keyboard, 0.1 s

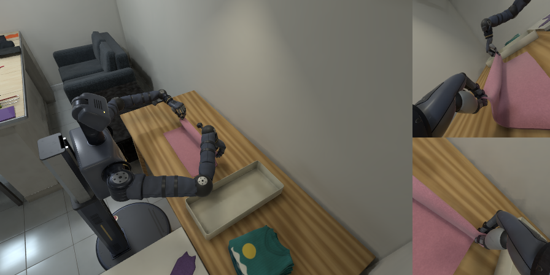R 46 996 894, -20 97 -15, 79 25 57, 0, tips 16 41 126, 22 52 126, 5 52 127, -13 47 122, -27 49 110. L -176 997 1237, 42 85 -33, -67 53 51, 0, tips 15 -41 125, 21 -53 126, 7 -52 125, -12 -47 121, -28 -49 109. Base. Camera 1896, 0 69 72, 100 0 0

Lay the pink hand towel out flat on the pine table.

R> d4 f5 w3 j1 L> d5 f4 w3
